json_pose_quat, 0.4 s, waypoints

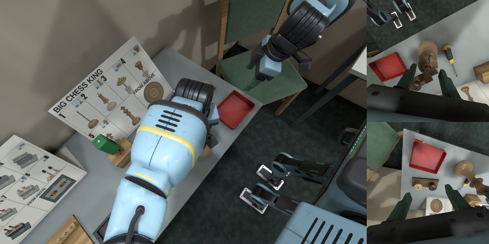R 413 -72 255, 30 17 -94, -47 88 1, 76. L 435 166 223, 0 1 -100, 63 77 0, 51. Base. Camera 297 295 762, 33 -21 -92, -75 -65 -12
{"right": {"position": [0.413, -0.072, 0.255], "rotation": [0.169, -0.238, 0.955, 0.046], "gripper": 0.076}, "left": {"position": [0.435, 0.166, 0.223], "rotation": [0.003, -0.336, -0.942, -0.003], "gripper": 0.051}, "base": [0.000, 0.000, 0.000]}

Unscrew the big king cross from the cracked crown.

{"right": {"position": [0.413, -0.072, 0.256]}, "left": {"position": [0.435, 0.165, 0.222], "rotation": [0.003, -0.696, -0.718, -0.001]}}
